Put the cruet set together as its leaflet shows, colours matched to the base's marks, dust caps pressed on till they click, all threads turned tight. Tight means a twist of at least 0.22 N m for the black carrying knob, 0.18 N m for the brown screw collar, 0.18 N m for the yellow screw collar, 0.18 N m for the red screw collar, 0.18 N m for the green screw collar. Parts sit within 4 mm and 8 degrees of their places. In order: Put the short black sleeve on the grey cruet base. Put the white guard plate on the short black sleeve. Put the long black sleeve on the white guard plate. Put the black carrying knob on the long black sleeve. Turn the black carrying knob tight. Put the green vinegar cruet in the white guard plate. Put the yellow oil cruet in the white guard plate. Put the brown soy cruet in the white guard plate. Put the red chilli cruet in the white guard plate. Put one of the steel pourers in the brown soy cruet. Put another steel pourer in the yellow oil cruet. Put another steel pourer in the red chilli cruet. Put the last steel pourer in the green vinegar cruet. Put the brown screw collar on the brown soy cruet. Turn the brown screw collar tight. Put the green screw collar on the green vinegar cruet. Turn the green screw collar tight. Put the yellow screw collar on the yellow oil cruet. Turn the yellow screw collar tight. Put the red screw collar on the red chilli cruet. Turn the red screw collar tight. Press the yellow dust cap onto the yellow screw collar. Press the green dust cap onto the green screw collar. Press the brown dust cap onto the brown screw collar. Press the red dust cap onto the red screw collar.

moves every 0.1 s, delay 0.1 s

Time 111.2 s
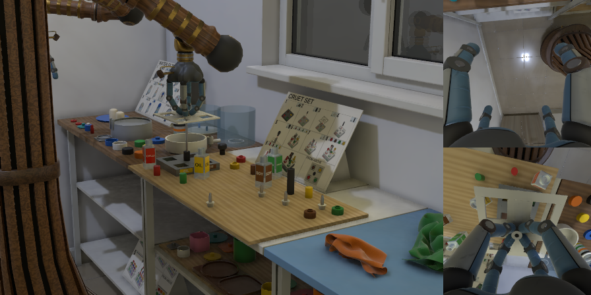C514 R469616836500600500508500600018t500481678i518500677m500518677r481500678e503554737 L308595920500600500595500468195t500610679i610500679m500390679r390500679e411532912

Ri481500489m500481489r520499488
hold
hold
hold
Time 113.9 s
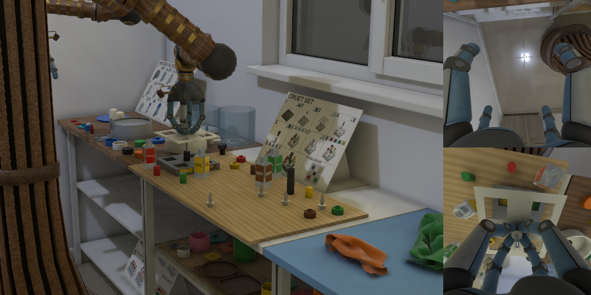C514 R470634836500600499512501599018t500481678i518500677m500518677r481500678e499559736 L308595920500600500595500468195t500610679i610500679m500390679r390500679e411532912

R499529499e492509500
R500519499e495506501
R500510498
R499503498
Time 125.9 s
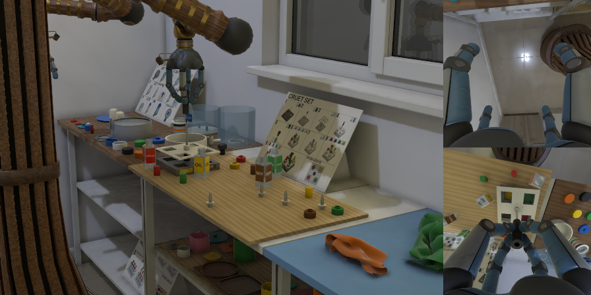C514 R469605836500600500510500600018t500480678i519500678m500518678r482499678e511541740 L308595920500600500595500468195t500610679i610500679m500390679r390500679e411532912

hold
hold
hold
R500500497
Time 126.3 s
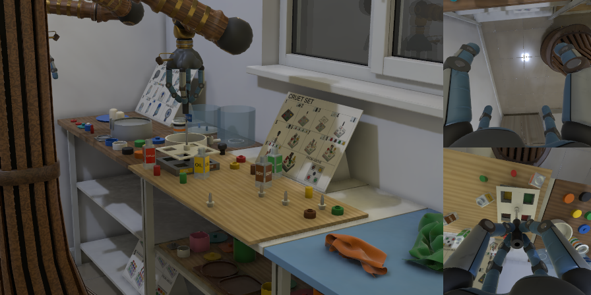C514 R469605836500600500510500600018t500480678i519500678m500518678r482499678e511541740 L308595920500600500595500468195t500610679i610500679m500390679r390500679e411532912

R501500497
hold
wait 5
R499500499
R499502499t501509495i488500494m499487493
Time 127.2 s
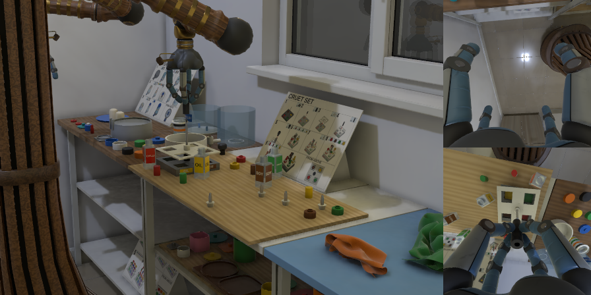C514 R469605835500600500510500600018t500480678i519500678m500518678r482499678e511541740 L308595920500600500595500468195t500610679i610500679m500390679r390500679e411532912

R500503499
R500504499
R500504499
R500503500
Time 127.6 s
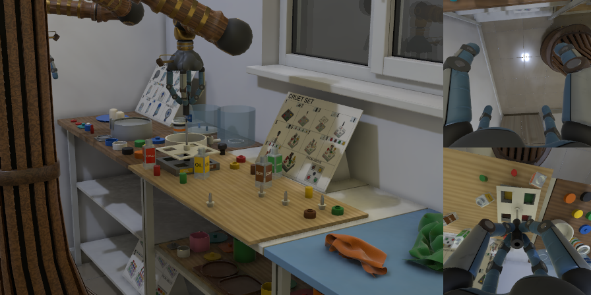C514 R470607836500600500510500600018t500480678i519500678m500518678r482499678e510542740 L308595920500600500595500468195t500610679i610500679m500390679r390500679e411532912

R499503500
R499504499
R499505498
R499505498
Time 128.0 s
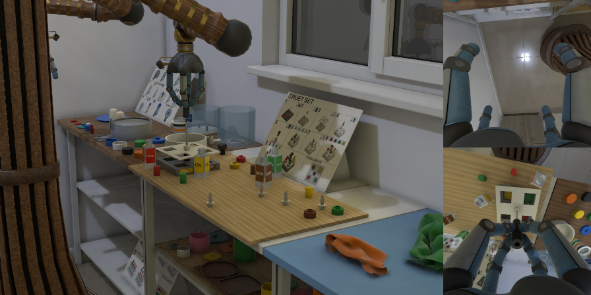C514 R470608836500600500510500600018t500480678i519500678m500518678r482499678e510543740 L308595920500600500595500468195t500610679i610500679m500390679r390500679e411532912

R500504499
R500504499
R499505498
R499505498
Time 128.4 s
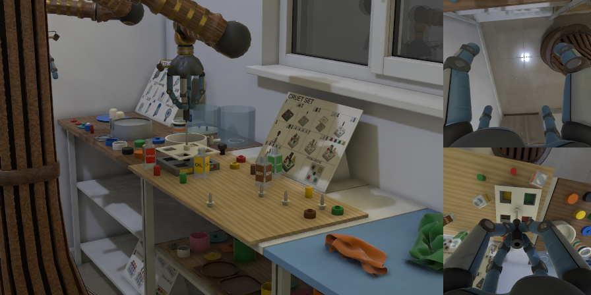C514 R470611836500600500510500600018t500480678i519500678m500518678r482499678e509544740 L308595920500600500595500468195t500610679i610500679m500390679r390500679e411532912

R500503498
hold
hold
hold
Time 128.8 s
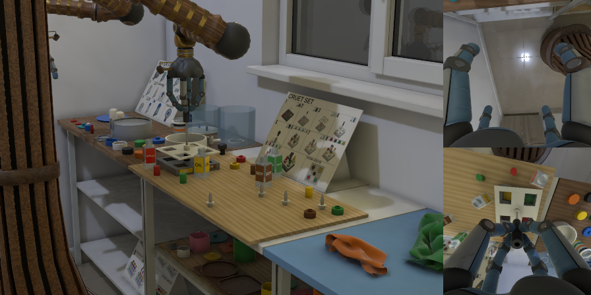C514 R470613836500600500510500600018t500480678i519500678m500518678r482499678e509545739 L308595920500600500595500468195t500610679i610500679m500390679r390500679e411532912

R500506499
R500514499e498502501
R499524498e496506500
R499531498t501509496i488499495r515499492e494511499
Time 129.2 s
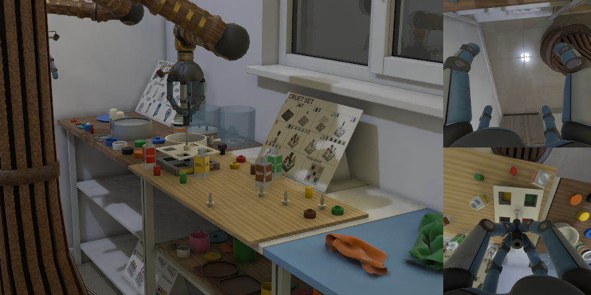C514 R470616836500600500510500600018t500480678i519500678m500518678r482499678e508545739 L308595920500600500595500468195t500610679i610500679m500390679r390500679e411532912

R499533498
R500529498
R500521498
R499514498t501508496i489500494m500488494r514499493
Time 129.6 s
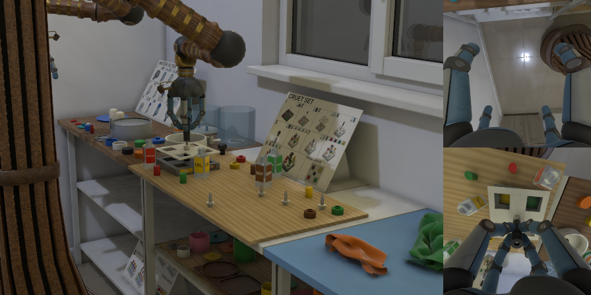C514 R470631836500600500510500600018t500480678i519499679m500518678r482499678e505550739 L308595920500600500595500468195t500610679i610500679m500390679r390500679e411532912

R499507499t501508495i490500494m500489494r513499493
R500502499t501507496i491500495r512499493
Rt501507496m499490494
R500499498t501509496i489500495m499488494r513499493
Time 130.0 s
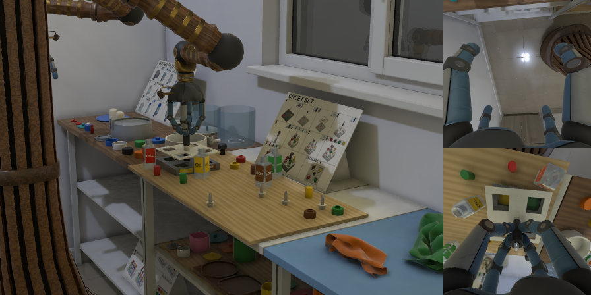C514 R470634836500600500510500600018t500480678i519499678m500518678r482499678e504552738 L308595920500600500595500468195t500610679i610500679m500390679r390500679e411532912

Rt501509495i488500494m499488493r514499492
Rt501509495
Rt501507496i491500495m499490495r511499494
Rt500502499i497500498m500497498r504500498
Rt500499500i501500500m500501500r499500500
Rt500499500i501500500m500501500r499500500
Rt500498500i502500500m500502500r498500500
Rt500498500i502500500m500502500r498500500
Rt500494500i507500500m500507500r494500500
Rt500489500i511501500m500513500r488500500
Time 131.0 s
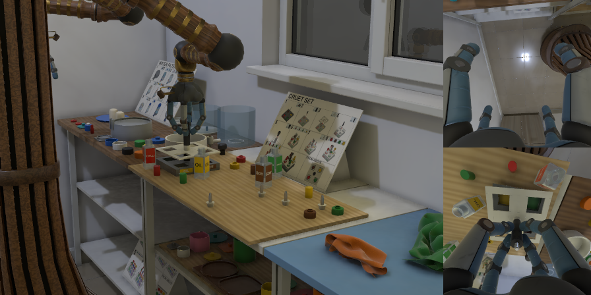C514 R470634836500600500510500600023t500478679i521499679m500520678r479499678e504552738 L308595920500600500595500468195t500610679i610500679m500390679r390500679e411532912

Ri511501500r489501500
hold
Rm500504501
hold
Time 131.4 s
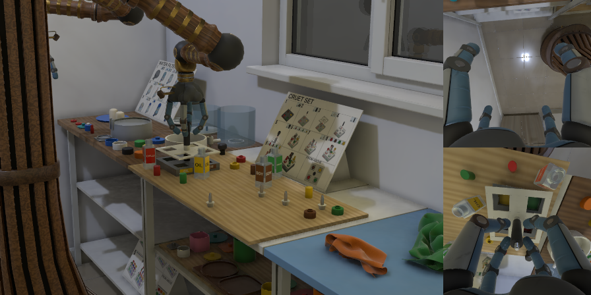C514 R470634836500600500510500600046t500467678i533500678m500532678r468500678e504552738 L308595920500600500595500468195t500610679i610500679m500390679r390500679e411532912

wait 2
R499498499
R499492499
R500484498
R500471498e508487503
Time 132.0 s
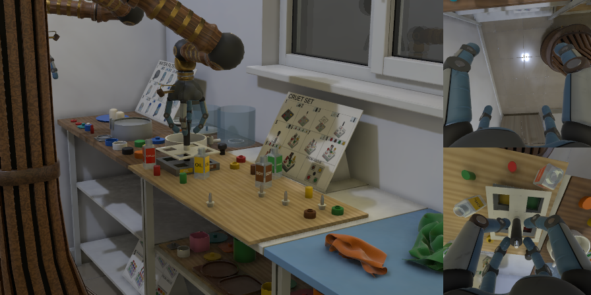C514 R469632836500600500510500600048t500466678i534500679m500534679r467500678e504552738 L308595920500600500595500468195t500610679i610500679m500390679r390500679e411532912

R500463499500499500500e510483505
R501470502500498500500e507486507
R505482507500497500500
R513495517499493500500
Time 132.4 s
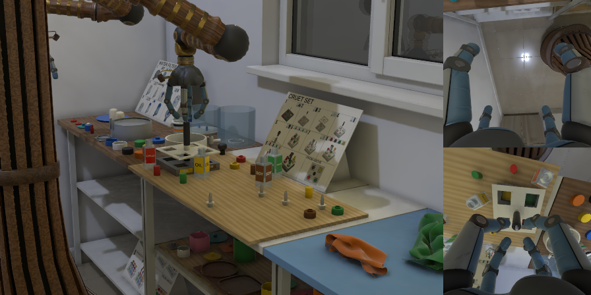C514 R470620836500600501508499600048t500466678i534500679m500534679r467500678e508546739 L308595920500600500595500468195t500610679i610500679m500390679r390500679e411532912

R521504528499490500500
R525512535500488500500
R527516537501487500500e497490531
R527518536501486500500e495490532
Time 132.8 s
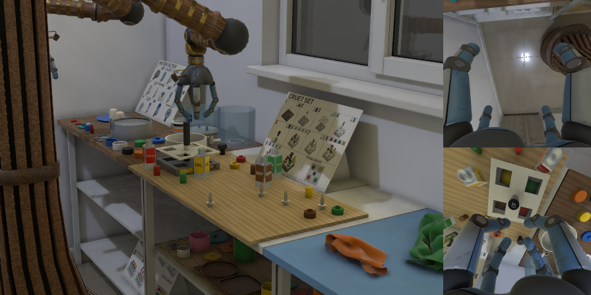C514 R480622850500600499492501600048t500466678i534500679m500534679r467500678e508542749 L308595920500600500595500468195t500610679i610500679m500390679r390500679e411532912

R527518536501486500500e491493533
R526520536501487500500e487496536
R526522535502487499500e485497536
R525525533502487499500
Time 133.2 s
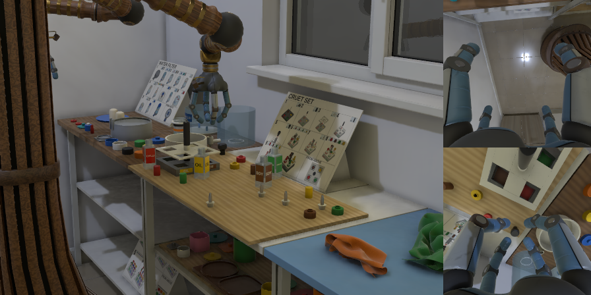C514 R492631867499600498471501596048t500466678i534500679m500534679r467500678e504539764 L308595920500600500595500468195t500610679i610500679m500390679r390500679e411532912

R523528530502487499500
R517530522502488499500
R511529514502490498500
R506523506501494498500
